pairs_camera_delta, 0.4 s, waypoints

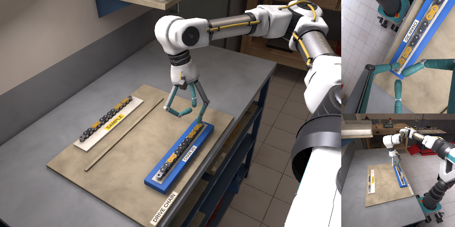R 86 21 911, 28 82 49, -79 -9 61, 8, tips 0 0 199, 13 8 146, -13 8 146. Base. Camera 694, -3 -76 -65

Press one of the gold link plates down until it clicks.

position x=+0 y=+6 z=+5 rotation rx=+0.1 ry=+0.1 rz=+0.0 grip=+1 thumb thumb_x=+0 thumb_y=+0 thumb_z=+0 index index_x=+0 index_y=+0 index_z=+0 middle middle_x=+0 middle_y=+0 middle_z=+0 | base forward=+0 left=+0 turn_left=+0.0
